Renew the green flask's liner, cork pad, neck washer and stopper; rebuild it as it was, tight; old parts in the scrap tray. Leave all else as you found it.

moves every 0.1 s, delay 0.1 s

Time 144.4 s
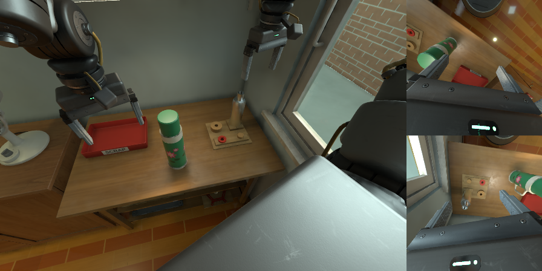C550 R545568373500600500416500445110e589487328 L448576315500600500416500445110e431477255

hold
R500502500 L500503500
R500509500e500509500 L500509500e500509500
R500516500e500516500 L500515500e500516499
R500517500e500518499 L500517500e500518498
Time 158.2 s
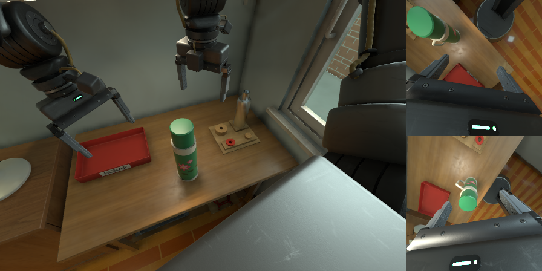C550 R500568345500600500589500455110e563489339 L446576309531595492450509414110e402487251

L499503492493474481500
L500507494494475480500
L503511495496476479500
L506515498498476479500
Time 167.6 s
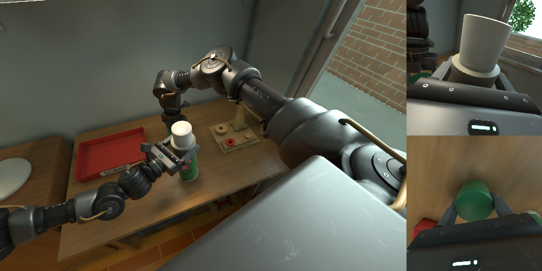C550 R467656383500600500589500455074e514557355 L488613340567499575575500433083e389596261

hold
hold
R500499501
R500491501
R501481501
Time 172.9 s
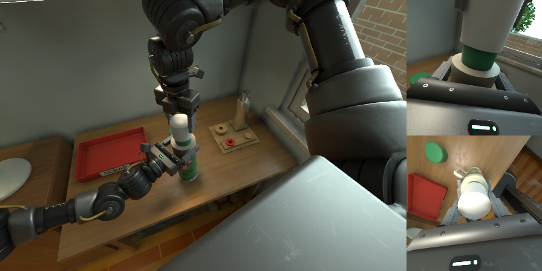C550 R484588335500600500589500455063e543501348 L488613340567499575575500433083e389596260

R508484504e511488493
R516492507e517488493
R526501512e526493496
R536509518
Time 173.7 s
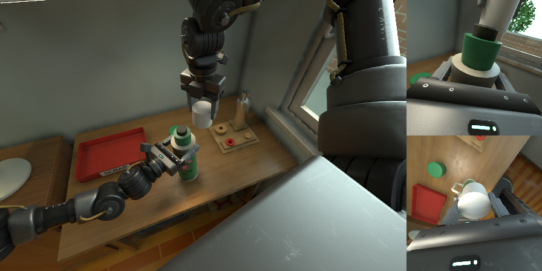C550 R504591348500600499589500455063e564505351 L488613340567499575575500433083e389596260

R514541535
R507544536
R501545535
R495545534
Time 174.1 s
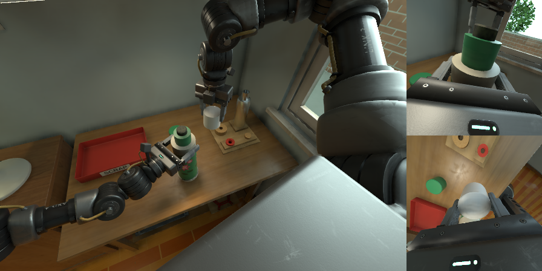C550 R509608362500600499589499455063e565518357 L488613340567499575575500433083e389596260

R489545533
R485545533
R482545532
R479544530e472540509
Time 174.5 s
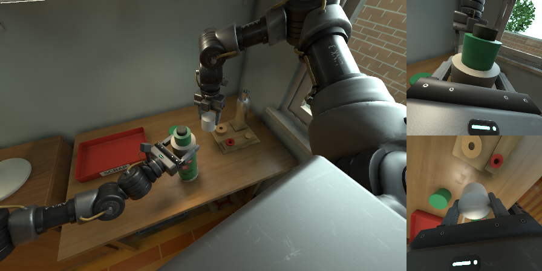C550 R505627376501600499589499455063e555531362 L488613340567499575575500433083e389596260

R476544529
R474544527
R475539524
R478533518
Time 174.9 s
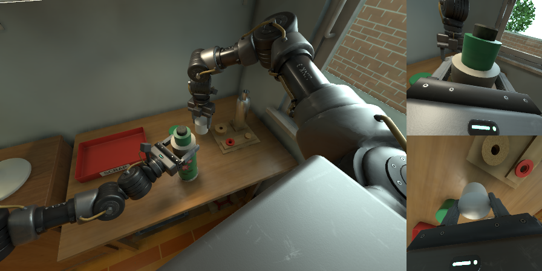C550 R496645387501600499589499455063e541546363 L488613340567499575575500433083e389596260

R484525512
R491519506
R497514502
R499509501
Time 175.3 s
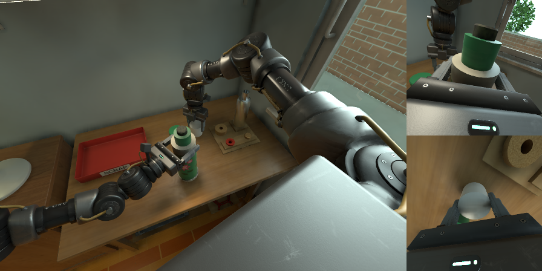C550 R491655391500600499589499455063e535553362 L488613340567499575575500433083e389596260

R499506500
R499505500
R499504501
R499502501
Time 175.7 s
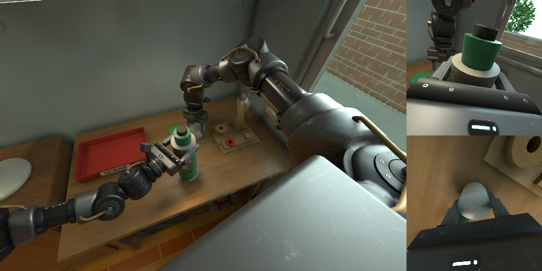C550 R491657391500600500589500455063e535555362 L488613340567499575575500433083e389596261

hold
hold
R500502501500500500515
hold
hold
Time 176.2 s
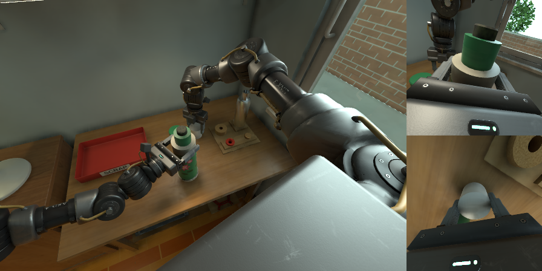C550 R491657391500600500589500455074e534555362 L488613340567499575575500433083e389596261

hold
R500495501
R500485501
R500477499500501500500
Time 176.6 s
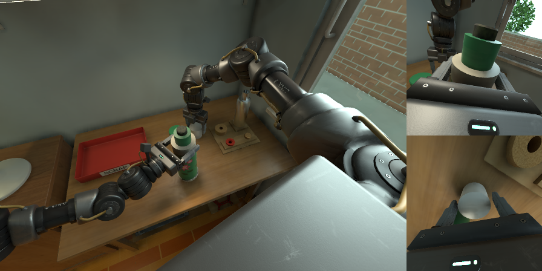C550 R491654391500600500589500455078e535553362 L488613340567499575575500433083e389596260

R501475496500502500500
R504472489500504500500
R508468480499504500500
R510464471499504500474e524470500
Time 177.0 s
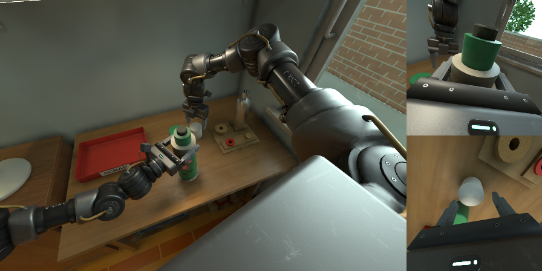C550 R493642386500600500587500451078e542545363 L488613340567499575575500433083e389596260

R509462465500505499500e523469498
R506461462500505499500
R503460460499504500500
R500461460499503500500
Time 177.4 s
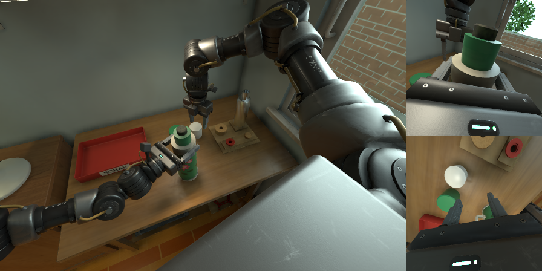C550 R496625371500600501584500446052e551532362 L488613340567498575575500433083e389596261

R497461460499503500500e503471493
R494461460499504499500e496464490
R490461459499504499500e491463488
R486462459499504500500e487469488
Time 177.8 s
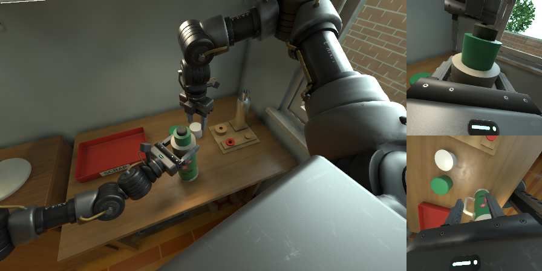C550 R494609354500600501581501441052e551519358 L488613340567498575575500433083e389596260

R482464461499504500500e483466485
R481469466498505499500e479465482
R482476471498505499500e480473484
R484485479499504500500
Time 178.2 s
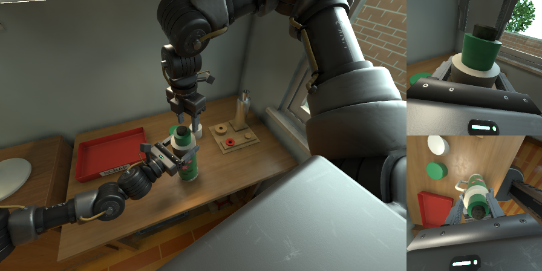C550 R487596339500600500577500436052e544506352 L488613340567498575575500433083e389596261

R490495489499503500500
R495504496499503500500
R498512499
R499513500
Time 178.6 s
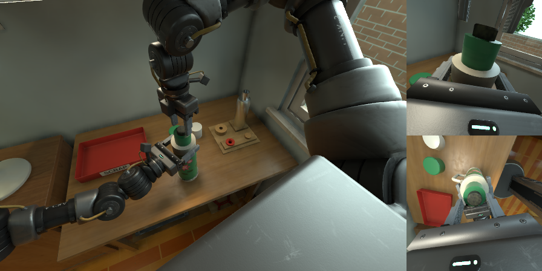C550 R484596335500600500574500433052e540506351 L488613340567499575575500433083e389596261

hold
hold
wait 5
R500501502
R500501502500500500460
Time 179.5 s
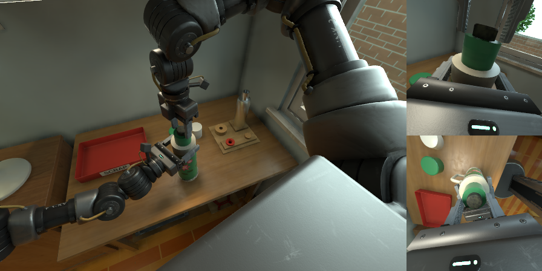C550 R484598335500600500574500433052e540507352 L488613340567498575575500433083e389596261

R500501502500500500460
R500501501500500500460
R500501501500500500467
R500500501
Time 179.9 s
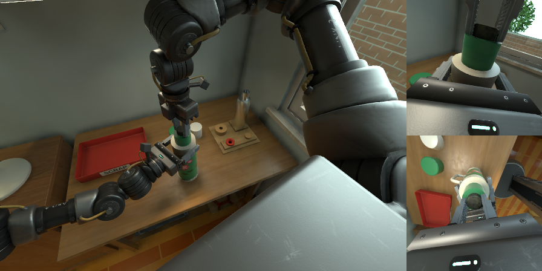C550 R484598335500600500574500433032e540507352 L488613340567498575575500433083e389596261

R500494502
R499488502
R498482501501501501500
R494482500501503502500
R483490501502505503500
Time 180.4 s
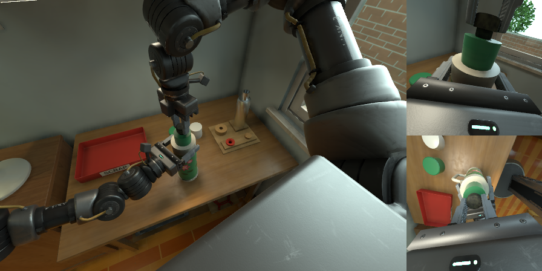C550 R484593335499600500574501432032e541504350 L488613340567498575575500433083e389596261

R470497503502507503500
R457504505503508504500e467502494
R448511507503508505500e460507494
R446518511502507505500e457515495
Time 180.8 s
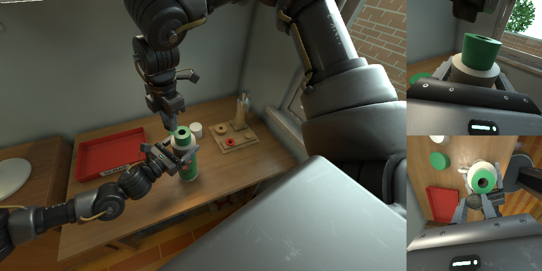C550 R470592336495600504566507425032e528505347 L488613340567498575575500433083e389596260

R447523514502506505500e458520495
R449528517502506504500
R453531518502506504500
R455534520502506504500
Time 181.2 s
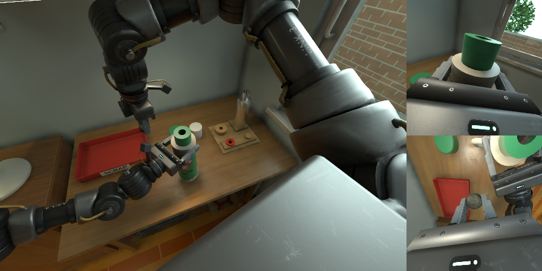C550 R448602341490599507558512420032e511515345 L488613340567498575575500433083e389596261

R458536522502505504500
R461539523502505504500
R463541524502505505500
R466542525502505505500
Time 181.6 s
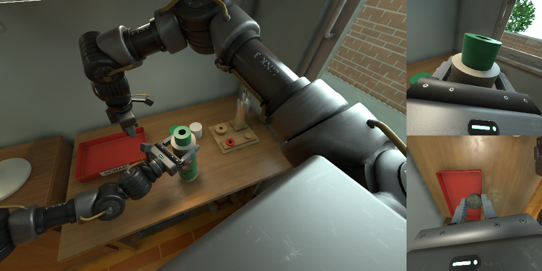C550 R431617350486598510551516416032e498529342 L488613340567498575575500433083e389596261

R468544527501505504500
R471545527502506504500
R474546526502506505500
R479542523502507506500
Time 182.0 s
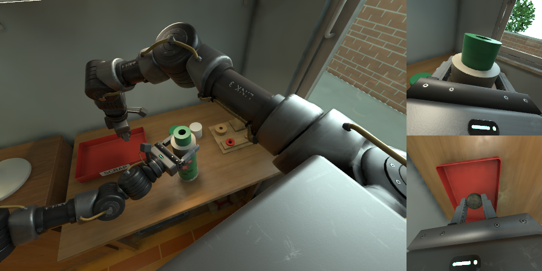C550 R418635360481597513543520412032e486548335 L488613340567498575575500433083e389596260

R486538519502507505500
R492537512501505504500
R497536505
R500531502
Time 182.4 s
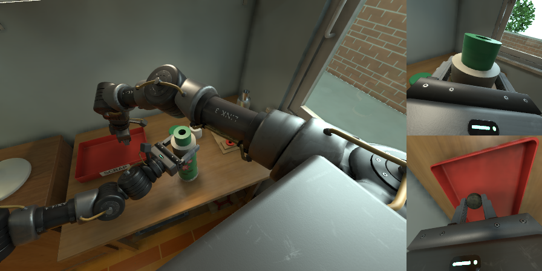C550 R412651366476596516535524409032e482563330 L488613340567498575575500433083e389596261

R500522502
R500514502
R500509501
R500506501
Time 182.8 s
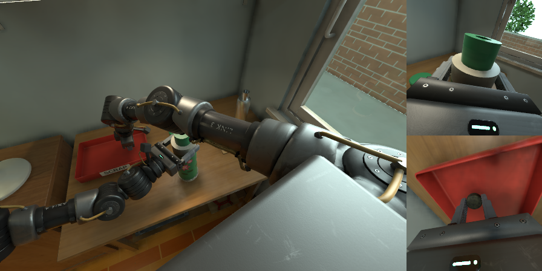C550 R412659366476596516535524409032e480570326 L488613340567498575575500433083e389596261

R500505501
R501504501
hold
hold
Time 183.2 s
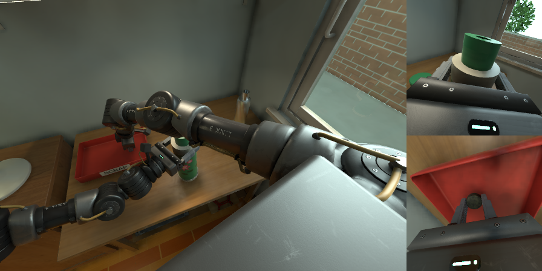C550 R412660366476596516535524409032e480571326 L488613340567498575575500433083e389596261

hold
hold
R500501501500500500516
hold
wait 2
